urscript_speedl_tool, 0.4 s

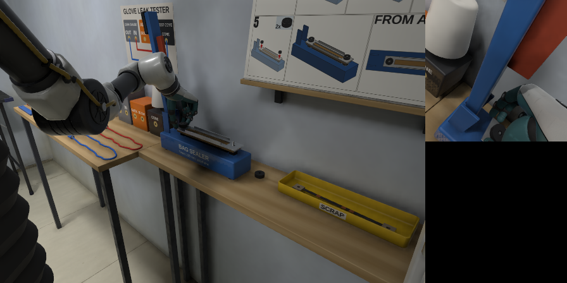R -112 324 870, -4 100 4, 57 -1 82, 31, tips 15 25 124, 23 71 126, 6 71 125, -10 40 66, -22 39 60. Base. Camera 424, -1 41 91, 100 3 0

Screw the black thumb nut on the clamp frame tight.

speedl(in_tool([-0.026, 0.000, -0.005, 0.00, 0.00, 0.00]), a=5)
rq_move(166)
set_thumb([0.001, -0.013, 0.003])
set_index([0.000, 0.000, 0.000])
set_middle([0.000, 0.000, 0.000])
set_ring([0.000, 0.000, 0.000])
set_little([0.000, 0.000, 0.000])
set_base([0.000, 0.000, 0.000])
